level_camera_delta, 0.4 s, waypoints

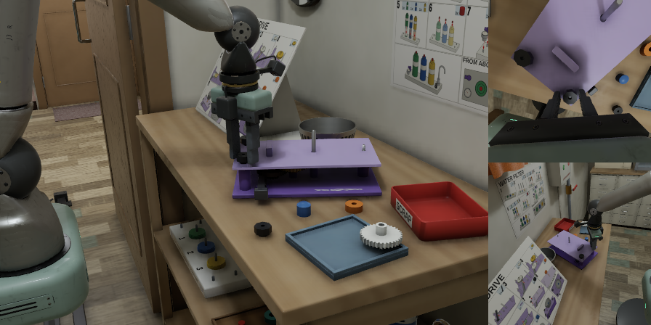R -17 334 924, 0 100 0, 70 0 -71, 36. Base. Camera 1214, -2 35 93, 100 5 0

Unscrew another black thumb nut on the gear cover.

R500500500500500500464 B500500500
